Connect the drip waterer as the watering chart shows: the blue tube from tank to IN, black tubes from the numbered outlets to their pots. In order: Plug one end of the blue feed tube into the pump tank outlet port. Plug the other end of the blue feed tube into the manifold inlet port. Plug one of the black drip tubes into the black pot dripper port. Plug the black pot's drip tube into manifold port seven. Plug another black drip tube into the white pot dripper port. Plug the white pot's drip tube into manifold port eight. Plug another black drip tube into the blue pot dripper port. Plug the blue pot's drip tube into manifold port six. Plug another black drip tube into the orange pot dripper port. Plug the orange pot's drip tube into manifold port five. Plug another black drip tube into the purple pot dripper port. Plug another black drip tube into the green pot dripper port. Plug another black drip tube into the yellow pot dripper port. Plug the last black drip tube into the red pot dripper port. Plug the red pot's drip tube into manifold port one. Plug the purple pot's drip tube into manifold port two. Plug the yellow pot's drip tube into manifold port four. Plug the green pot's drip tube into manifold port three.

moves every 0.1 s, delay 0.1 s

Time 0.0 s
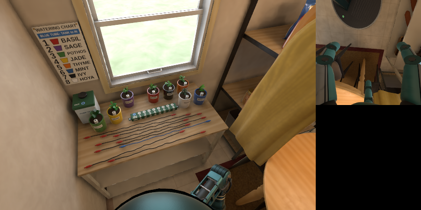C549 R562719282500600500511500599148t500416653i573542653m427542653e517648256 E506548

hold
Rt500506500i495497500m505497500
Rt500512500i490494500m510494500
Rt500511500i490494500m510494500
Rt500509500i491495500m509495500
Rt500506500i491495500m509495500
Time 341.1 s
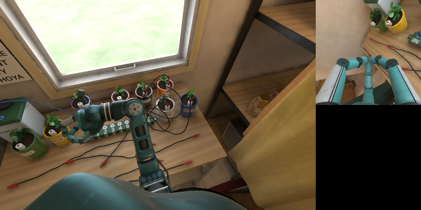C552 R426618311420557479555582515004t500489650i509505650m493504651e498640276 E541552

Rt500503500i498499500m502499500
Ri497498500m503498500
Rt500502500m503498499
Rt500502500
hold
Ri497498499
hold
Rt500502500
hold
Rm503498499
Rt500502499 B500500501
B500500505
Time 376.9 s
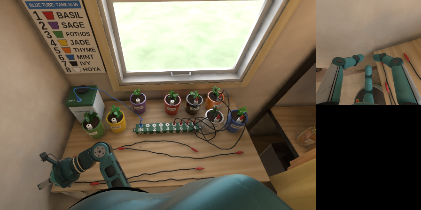C552 R401660288425566491547562563028t500478652i519511653m481511653e487648250 E460552

R503529552484518496500
R504533549485517496500
R505539544486516496500
R505542538488514496500
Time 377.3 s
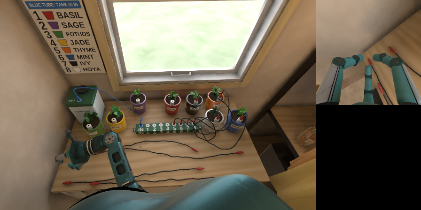C552 R402672309427568493562571533028t500478652i519511653m481511653e484646259 E460552

R505541531490512496500
R504538524492509495500
R502532516494507496500
R500525509497504497500
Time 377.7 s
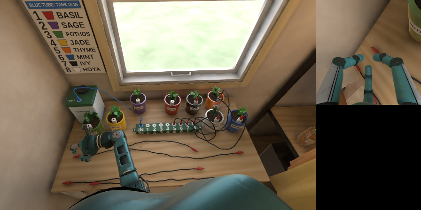C552 R404688323429571494570571510028t500478652i519511653m481511653e482643269 E460552

R499518503
R497511500
hold
R499502499
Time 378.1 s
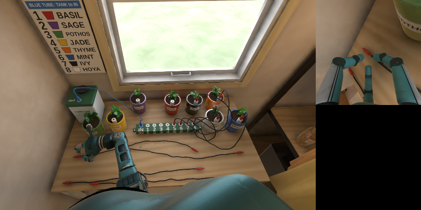C552 R404697325431572495572569505028t500478652i519511653m481511653e480641273 E460552

hold
hold
hold
R493503500
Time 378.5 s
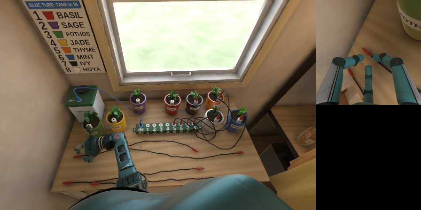C552 R404697325431572495572569506028t500478652i519511653m481511653e480641273 E460552

R485507499
R481509499499500501500
R482510499
R485510500
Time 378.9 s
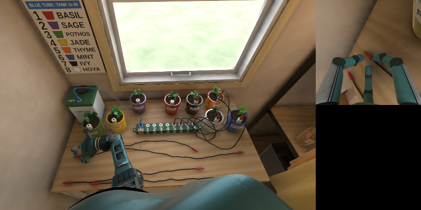C552 R398700325430572494572570505028t500478652i519511653m481511653e477640276 E460552

R489510499
R493508499
R495506499
R498505499m499501500
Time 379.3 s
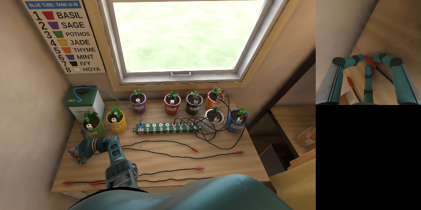C552 R393703325430571494571570505026t500478652i518510652m482510652e471635282 E460552

R499505499i502501501
Ri503502501m497502501
hold
Rt500503500i501500501m499500501
Rt500505500i498499501m502499501
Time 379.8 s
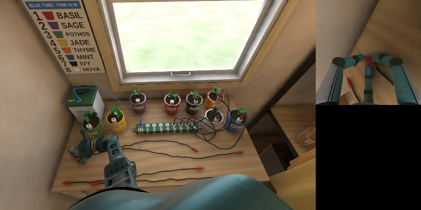C552 R393703325430571494571570505025t500478652i517510651m483510651e470634284 E460552

hold
Rt500505500i498499501m502499501
Rt500505500i498499501m502499501
Rt500505500i498499501m502499501
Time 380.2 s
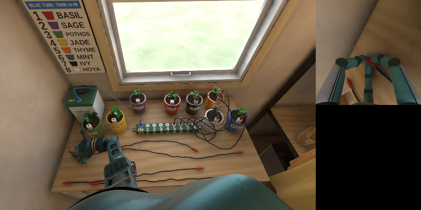C552 R393704325430571494571570505016t500484652i514508651m486508651e470634284 E460552

Rt500505500i502501501m498501501
Rt500503498i496498498m503498498
Rt500512493i484491490m516491490
Rt500522485i471483478m529483478
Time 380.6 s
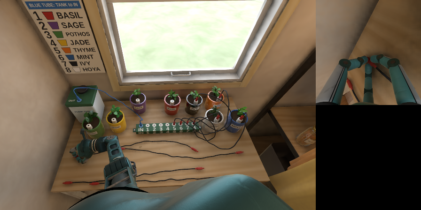C552 R393704325430571494571570505010t500490651i513507651m487508651e470634284 E460552

Rt500526480i464479467m536479467
Rt500521484
Rt500517487
Rt500514490i465481467
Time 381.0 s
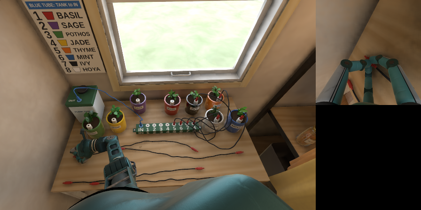C552 R393704325430571494571570505000t500500645i510506650m489506650e470634284 E460552

Rt500513491i465481467m535481467
Ri465481467m535481467
Rt500512492i465481467m535481467
Rt500497500
Rt500492500
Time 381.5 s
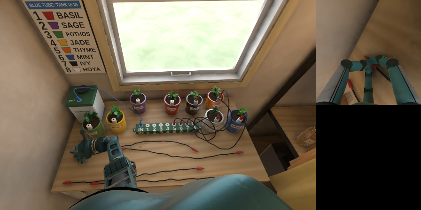C552 R393704325430571494571570505000t500500645i510506650m489506650e470634284 E460552

Rt500491500
Rt500497500
Rt500502500
Rt500504500
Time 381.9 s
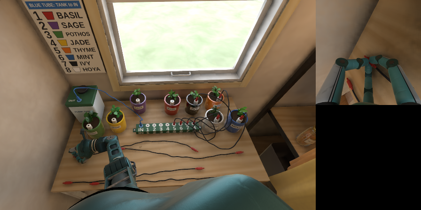C552 R393704325430571494571570505004t500493645i510506650m490506650e470634284 E460552

hold
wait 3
R501499500
R501496500
R502489500
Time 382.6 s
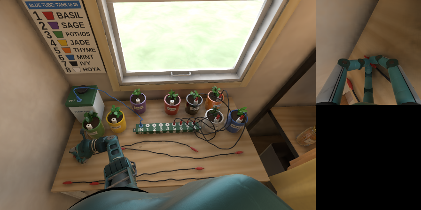C552 R393704325430572494571570505002t500495645i510506650m490506650e471634283 E460552

R503482500501500500500
R505475497504500500500
R506469495509499501500
R508464494513498502500
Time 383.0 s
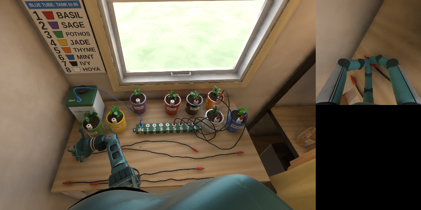C552 R394697325431572496572569507002t500495645i510506650m490506650e475640275 E460552

R511459495516498502500
R515453497519498502500
R518449499522498502500
R520445501525498502500
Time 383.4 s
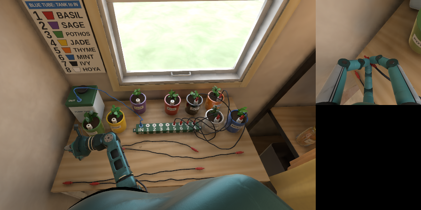C552 R399680323429570510570567524002t500495645i510506650m490506650e482645263 E460552

R522444504527499501500
R523445506528499500500
R524446508529498499500
R525448511530498498500
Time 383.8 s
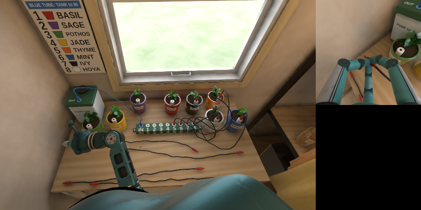C552 R408657325428561534569554549002t500495645i510506650m490506650e487648255 E460552

R526451514531500496500
R527455516531501494500
R527458519531501492500
R528463524530502489500
